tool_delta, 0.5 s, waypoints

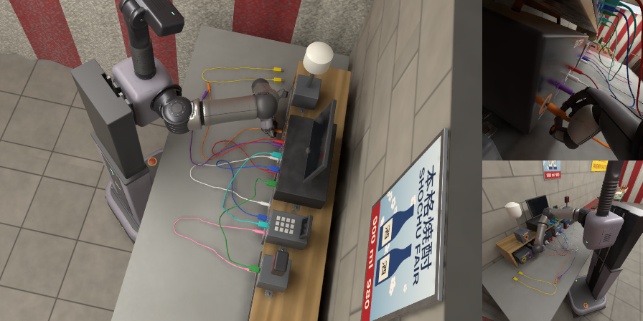R 266 1787 955, 48 87 -10, -20 0 -98, 2, tips 15 28 90, 16 48 92, 5 37 56, -8 34 50. Base. Camera 1816, 6 91 42, 100 -7 0

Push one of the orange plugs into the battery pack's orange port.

R507499500500498500498t504526481i506476479m500501497r500501498 B500500500
